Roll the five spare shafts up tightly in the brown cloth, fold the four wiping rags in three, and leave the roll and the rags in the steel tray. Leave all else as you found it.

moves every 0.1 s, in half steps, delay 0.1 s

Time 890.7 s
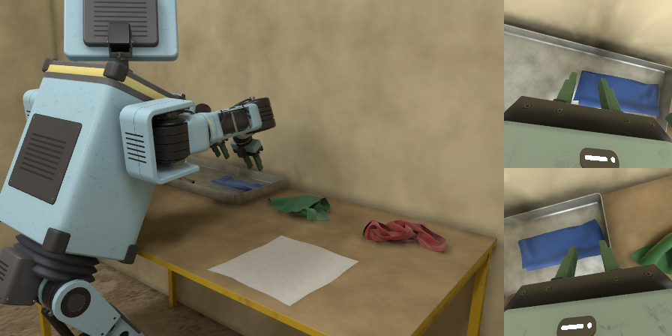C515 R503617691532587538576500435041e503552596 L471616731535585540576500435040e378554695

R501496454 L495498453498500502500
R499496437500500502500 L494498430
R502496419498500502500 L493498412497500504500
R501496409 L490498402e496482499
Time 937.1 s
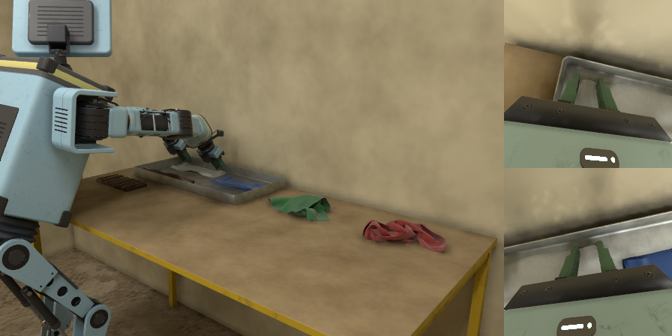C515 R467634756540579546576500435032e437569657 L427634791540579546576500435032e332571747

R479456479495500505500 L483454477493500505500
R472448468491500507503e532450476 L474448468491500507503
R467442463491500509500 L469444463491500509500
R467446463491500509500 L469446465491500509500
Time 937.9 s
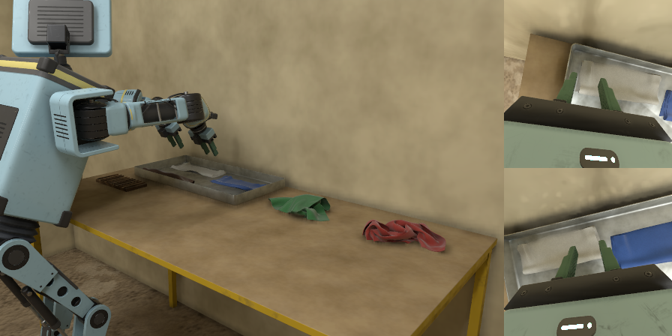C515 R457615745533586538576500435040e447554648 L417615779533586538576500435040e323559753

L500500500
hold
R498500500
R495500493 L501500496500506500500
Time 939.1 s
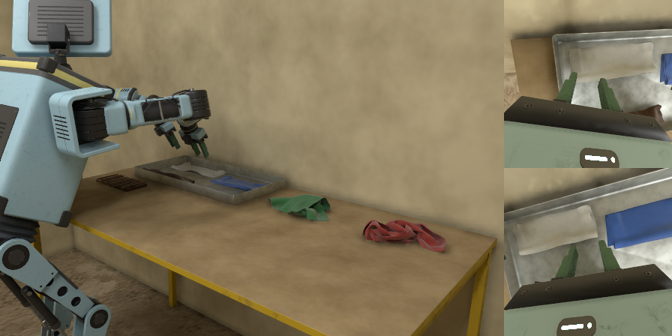C515 R448614733531588536576500435040e453550640 L417614770540589523549501413040e318559755

R468500459497500504500 L499498467498536502500e492496503
R470500459497500504500 L496500469498534502500
R473500462495500503500 L496500471499530504500
R480500471 L497502477499524504500
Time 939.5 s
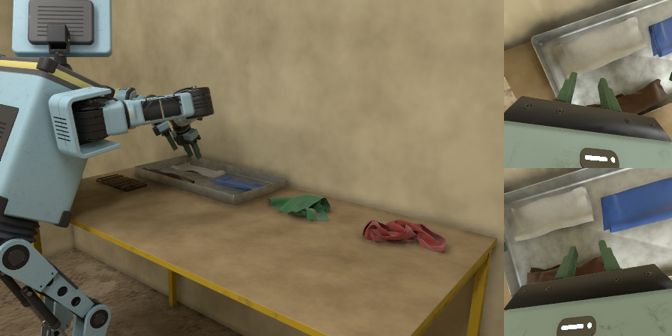C515 R442614724529590534576500435040e456548636 L416614763543590511525500403040e316558756

R486500482 L500500484498516502500
R493500493
L500500498500502500500
R498500500
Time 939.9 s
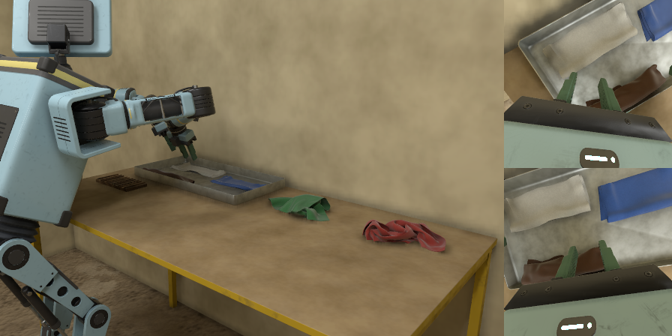C515 R438614719528590532576500435040e457548634 L416614760542591505513500401040e316559756

hold
hold
B500499500
B500497500
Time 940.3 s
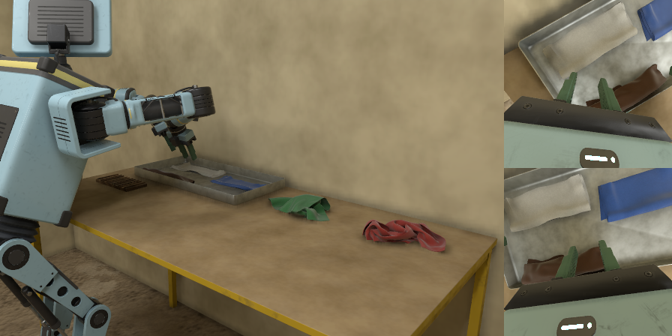C515 R438614719528590532576500435040e457548634 L416614760542591505512500401040e316559756

B500494500
B500492500
B500490500
B500487500
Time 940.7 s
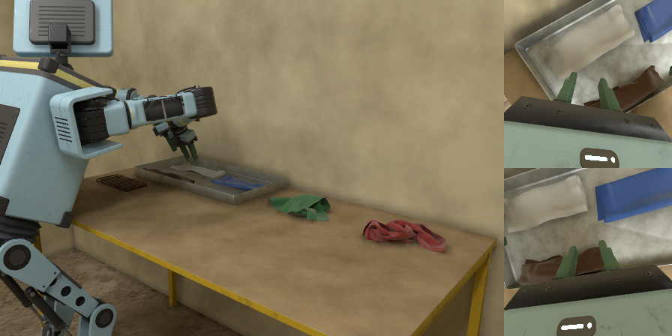C515 R441614717528590532576500435040e460548632 L418614757542591505512500401040e318559753

B500485500
B499483500
B499481500
B500479500
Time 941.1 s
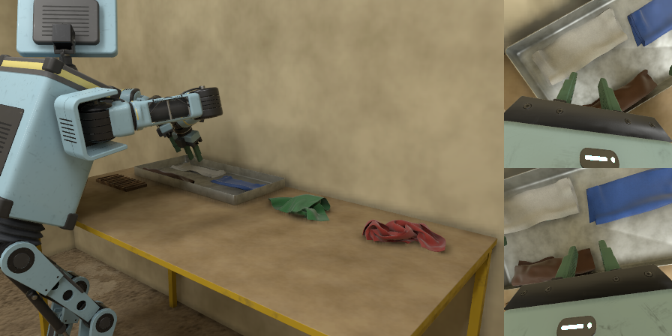C515 R445614713528590532576500435040e463548628 L423614753542591505512500401040e322559750

B500477500
B499475500
B499473500
B500471500
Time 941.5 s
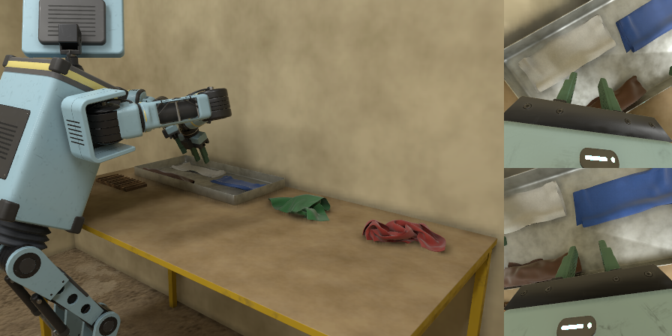C515 R453614706528590532576500435040e471548621 L430614746542591505512500401040e329559743

B500470500
B499468500
B499467499
B499465499
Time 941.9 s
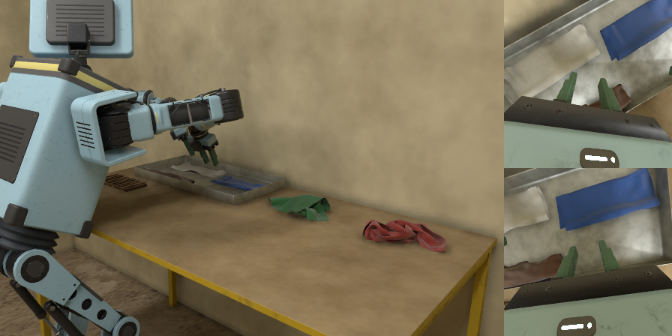C515 R463614697528590532576500435040e480548613 L440614738542591505512500401040e339559735

B500464500
B500463500
B499463500
B499462500
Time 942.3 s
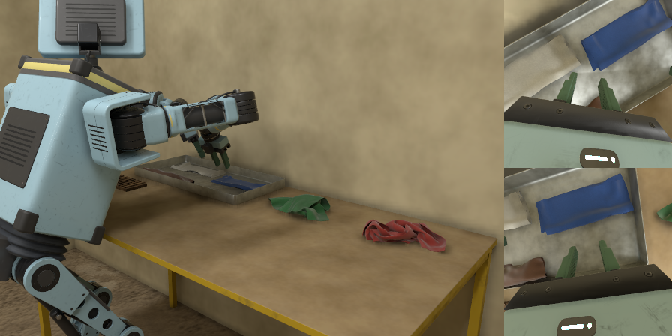C515 R474614687528590532576500435040e492548602 L452614727542591505512500401040e351559724

B499461500
B499460500
B499459500
B500459500
